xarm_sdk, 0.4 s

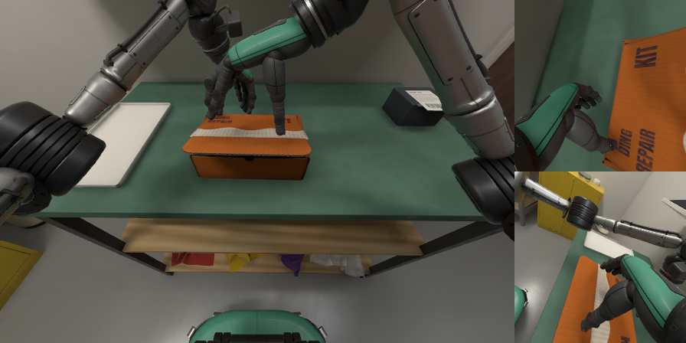R 460 18 987, -13 17 -98, 23 96 13, 96, tips 15 -12 123, 21 104 125, 4 106 125, -12 107 122, -28 105 102. L 641 59 899, -23 20 -95, -60 74 30, 77, tips 16 0 124, 21 -92 125, 3 -92 126, -13 -92 122, -27 -93 108. Base. Head 0 33. Camera 215 -1 1147, 64 0 -77, 0 -100 0
right.set_servo_cartesian([460.4, 18.0, 986.9, 172.2, -9.2, 168.0])
right.set_gripper_position(850)
right.move_thumb(15.1, -12.4, 123.0)
right.move_index(21.2, 104.3, 124.7)
right.move_middle(4.0, 106.4, 125.2)
right.move_ring(-12.3, 106.9, 121.5)
right.move_little(-28.1, 104.7, 101.9)
left.set_servo_cartesian([641.4, 58.8, 899.3, 162.8, -2.9, -140.2])
left.set_gripper_position(678)
left.move_thumb(15.8, -0.1, 124.4)
left.move_index(21.1, -91.7, 125.3)
left.move_middle(3.4, -91.6, 125.5)
left.move_ring(-12.7, -92.0, 121.6)
left.move_little(-27.4, -93.4, 107.7)
base.move(0.0, 0.0, 0.0)
head.move(0.0, 32.9)

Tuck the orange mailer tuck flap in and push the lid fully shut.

right.set_servo_cartesian([461.6, 70.6, 968.1, 171.5, -8.9, 168.0])
right.move_thumb(15.1, -12.4, 123.1)
right.move_index(21.2, 105.5, 124.4)
right.move_middle(4.1, 106.6, 125.2)
right.move_ring(-12.2, 106.7, 121.0)
right.move_little(-27.9, 104.3, 102.1)
left.set_servo_cartesian([641.9, 60.8, 897.1, 163.4, -2.6, -140.2])
left.set_gripper_position(630)
left.move_thumb(12.5, -5.7, 124.4)
left.move_index(21.0, -91.5, 125.2)
left.move_middle(3.4, -91.7, 125.5)
left.move_ring(-12.7, -92.1, 121.6)
left.move_little(-27.7, -92.9, 107.8)
base.move(0.1, 0.0, 0.0)
